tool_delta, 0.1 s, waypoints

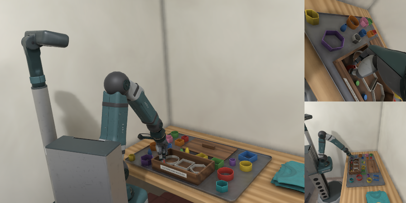R -3 730 1345, 0 97 -22, 36 21 91, 4, tips 15 33 124, 15 61 125, 6 44 66. Camera 780, -2 29 96, 100 8 0

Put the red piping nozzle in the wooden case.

R500500500500500500496t501504498i500496499m500500500
